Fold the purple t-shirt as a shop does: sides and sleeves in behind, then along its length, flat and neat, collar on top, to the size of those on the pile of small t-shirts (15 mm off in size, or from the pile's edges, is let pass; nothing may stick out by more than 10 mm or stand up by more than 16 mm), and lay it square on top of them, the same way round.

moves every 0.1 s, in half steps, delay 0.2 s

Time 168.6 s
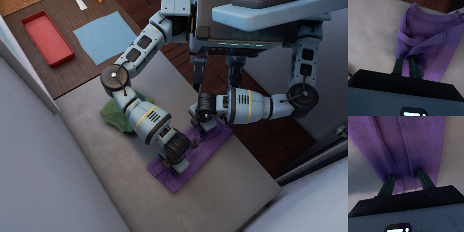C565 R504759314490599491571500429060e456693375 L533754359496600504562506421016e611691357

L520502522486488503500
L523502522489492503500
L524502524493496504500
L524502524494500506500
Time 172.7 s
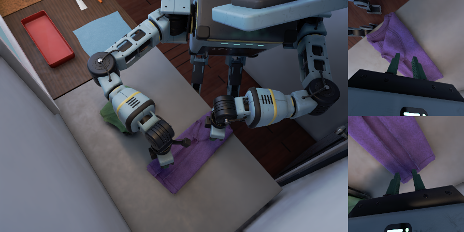C565 R498743317506599488530486406032e445688383 L544735342498600500485500401032e622681355

R489488506503532486500 L488500475500520503500
R489490506501532487500 L488500475500520503500
R490492504501532487500 L487500476499520504500
R490490504501532487500 L487500479499520504500
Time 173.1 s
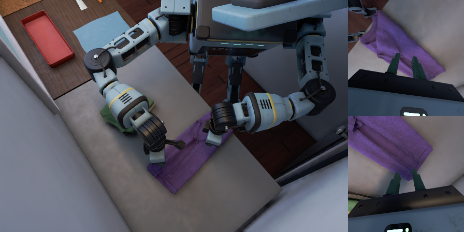C565 R495740318513598486504486401032e442688387 L542735337495600501471499404032e619682355

R487490504503534489500 L488500478499520501500
R487492504503534489500 L488500478499520501500
R490494504501532487500 L487500479499518504500
R490494504501532487500 L488500480499518504500
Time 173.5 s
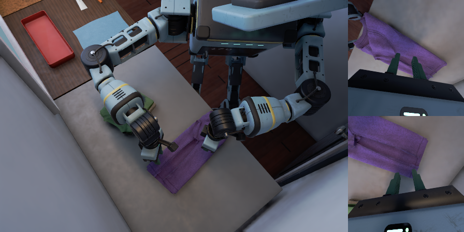C565 R493738319518597484478488403032e439689391 L539735332494600501456498410032e616683356

R490494504501532487500 L488500480500520503500
R490496504501532487500e486494520 L487500482500520503500
R490496504501532487500 L487500485500520503500
R490496504501534487500 L488498486499520504500
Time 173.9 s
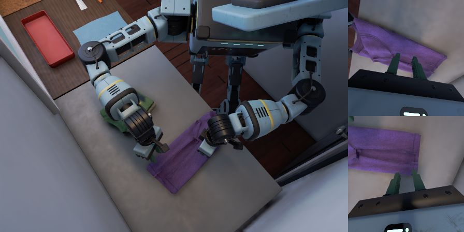C565 R490737320523595479454492412032e435689395 L536735328491600502443497418032e612684356

R492496503501532487500 L487498487499518504500e483494503
R492498503501526490500 L490500487499514501500
R494500503501518493500 L491500492499512501500
hold
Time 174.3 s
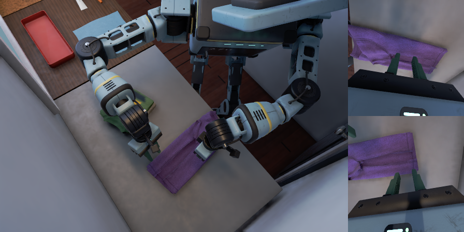C565 R488736321526593474433498425032e433689400 L533735324489599503432495426032e609684357

R500500500500502500500
hold
R500500500500500500500
R503500500 L503500500
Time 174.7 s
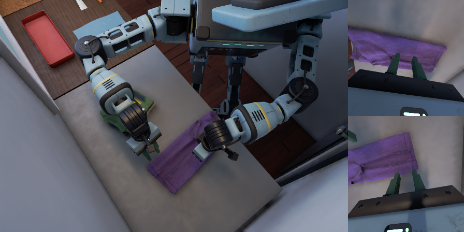C565 R488736321526593473429500430032e432689401 L533735324489599503430494429032e607684358

R510500496500498500500 L510500498500498500500 B500499497
R520500491500496500500 L520500497500496500500 B500498492
R525502488500496500500 L524500495500496500500 B501497489
R522502491500496500500 L523500497500496500500 B501497489
R514500494 L514502497 B501498493
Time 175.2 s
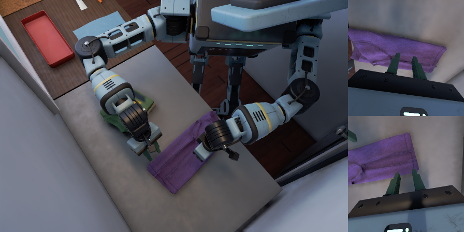C565 R488736321526593473429500429032e432689401 L533735324489599503430494429032e608684356

R508500497 L507500498
R507500498 L506500500 B500499499
R508500497 L510500498 B500499498
R510500496500498500500 L511500500500498500500 B500499496
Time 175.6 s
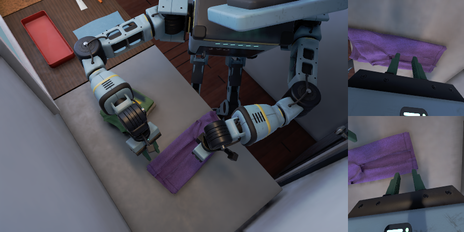C565 R488736321526593473429500430032e431690401 L533735324489599503430494429032e609684354

R514500494500496500500 L516500498500496500500 B500499494
R521500493 L520500497 B500498492
R524500493500496500500 L521500495501496499500 B501497491
R524500490500496500500 L524500495501496499500 B501497490
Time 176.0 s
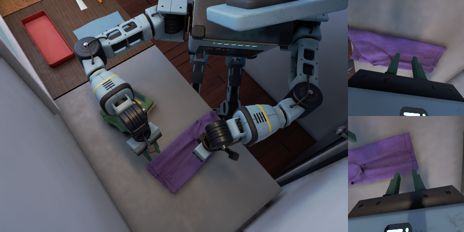C565 R488736321526593473429500430032e431690400 L533735324489599503430494429032e610684353

R527500487500496500500 L527500495500496500500 B501497489
R532500487500494500500 L532500495500494500500 B501496488
R535498487500494500500 L535498495500494500500e538494495 B501496486
R537500485500494500500 L535500495500494500500e538494495 B501496485
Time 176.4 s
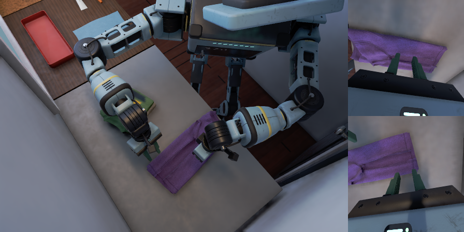C565 R488736321526593473429500430032e431690400 L533735324489599503430495429032e611685350

R539500485500494500500 L538500495500494500500e538496495 B501495485
R541502484500494500500 L541502495501494501500 B501495484
R541502484500494500500 L541500495500494500500 B501495483
R544500484500494500500 L542500494500492500500 B501495483
